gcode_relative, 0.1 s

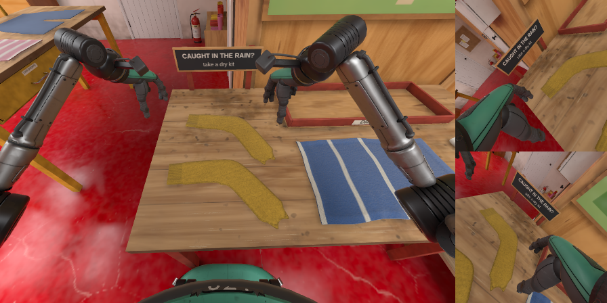R 513 -128 1015, 0 0 -100, 98 19 0, 75, tips 15 5 126, 24 94 127, 6 95 126, -10 40 65, -21 39 59. L 567 224 986, -1 0 -100, -95 32 1, 74, tips 15 -5 126, 23 -94 127, 6 -94 126, -10 -40 65, -21 -39 59. Base. Head 0 46. Camera 122 0 1316, 62 0 -78, 0 -100 0

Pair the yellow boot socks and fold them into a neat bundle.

T1 G91 G1 X-0.1 Y0.0 Z-8.4 A0.1 B-0.2 C1.2 S76.1
T1 M100 (thumb) 0.0 1.6 0.0
T1 M100 (index) -0.1 -1.8 0.2
T1 M100 (middle) 0.0 -2.4 0.0
T2 G91 G1 X8.2 Y-7.5 Z-7.2 A0.2 B-0.2 C-2.1 S76.5
T2 M100 (thumb) 0.0 -1.5 0.0
T2 M100 (index) 0.0 1.7 0.2
T2 M100 (middle) 0.0 3.4 -0.1
